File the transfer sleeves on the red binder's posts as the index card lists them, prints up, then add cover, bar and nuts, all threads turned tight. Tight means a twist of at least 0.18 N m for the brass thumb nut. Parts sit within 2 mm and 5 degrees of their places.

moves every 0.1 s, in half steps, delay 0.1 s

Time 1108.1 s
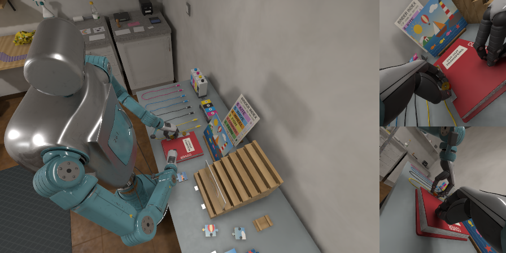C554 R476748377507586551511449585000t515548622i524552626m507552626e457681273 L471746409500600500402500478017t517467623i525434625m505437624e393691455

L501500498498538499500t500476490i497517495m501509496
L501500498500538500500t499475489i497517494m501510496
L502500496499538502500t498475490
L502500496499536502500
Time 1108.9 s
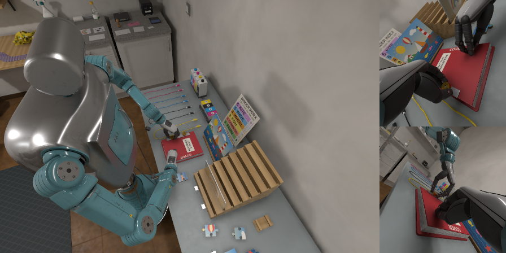C554 R476748377507586551511449585000t515548622i524552626m507552626e456681273 L471746409500600500403500524016t521467623i523434625m506438624e399681468

hold
Lt493475489
hold
Lt492476489
L500500496498502499500t495487496i499508498m500504498
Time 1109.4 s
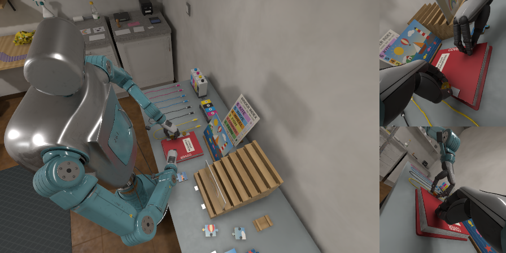C554 R476748376507586551511449585000t515548622i524552626m507552626e457681273 L471746409499600500403499524016t520467623i523434625m505438624e399681468

L500500496498504499500t501500500i500500501m500501500
L501500498500504500500t502501500i500499500m500499500
L501500498500500500500t501501500i500499500
L502500496500478500500t500501500i500498500m500498500
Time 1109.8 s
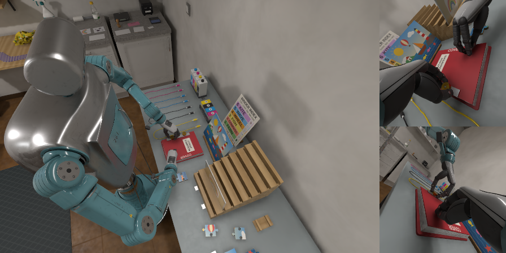C554 R476748376507586551511449585000t515548622i524552626m507552626e457681273 L471746409500600500403500526020t521469624i523432626m505436624e399681468

L502500496500444500500t500502500i500497500m500498500
L501500498500416500500t500504500i500496500m500496500e464564414
L502500501500406500500i500499499
L501500503502424501500t500502500i500501500
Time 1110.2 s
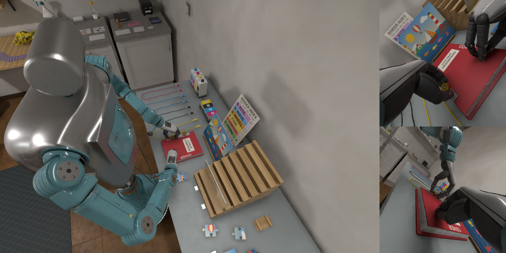C554 R476748377507586551511449585000t515548622i524552626m507552626e457681273 L471746408500600499403500476027t521472624i523429625m505432624e393692453

L501500503502460501500t498502500
L501500503t497503500m501499500
L501502503t496503501i501500500m501499501
Lt496503501m501499501
